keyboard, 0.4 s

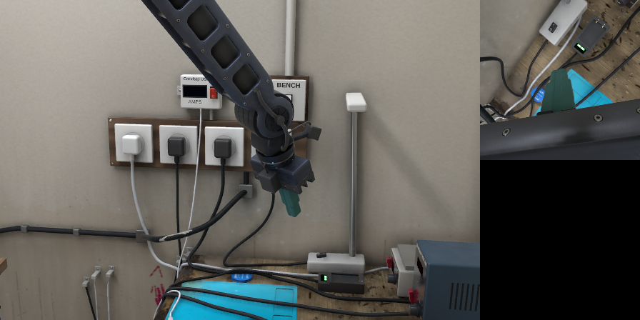R 105 335 978, 28 90 34, 69 6 -73, 0. Camera 1263, 0 24 97, 100 -1 0

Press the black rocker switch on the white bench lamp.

> d41 f46 w30 i3 q9 l5
